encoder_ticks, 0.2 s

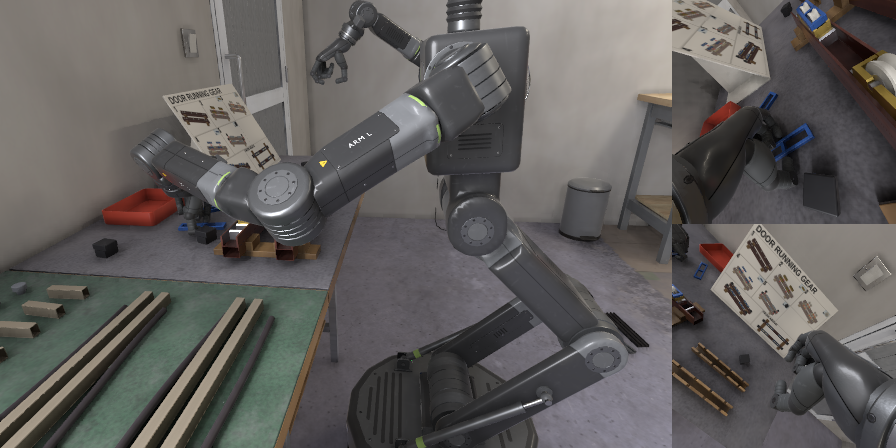R joints 110 95 -72 122 96 -85 18, 348 -401 1106, -1 0 -100, 98 17 0, 19, tips 17 23 106, 17 70 108, 6 43 74, -10 40 66, -22 39 59. L joints 61 28 -48 70 84 -79 -54, 557 129 846, 0 0 -100, -14 99 0, 21, tips 17 -22 107, 17 -72 107, 6 -44 74, -10 -40 66, -21 -39 60. Torso joints 267. Base. Camera 125 901 1196, 15 -91 -38, -99 -15 -3
3297,3130,1230,3432,3139,1083,2258,19,17,23,106,17,70,108,6,43,74,-10,40,66,-22,39,59,2739,2362,1503,2844,3000,1152,1429,21,17,-22,107,17,-72,107,6,-44,74,-10,-40,66,-21,-39,60,267,0,0,2048

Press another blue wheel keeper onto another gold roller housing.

3297,3129,1230,3431,3139,1083,2258,19,17,23,106,17,70,108,6,43,74,-10,40,66,-21,39,59,2738,2362,1502,2843,2999,1152,1428,15,18,-27,107,18,-68,108,6,-44,74,-10,-41,66,-21,-39,60,267,0,0,2048
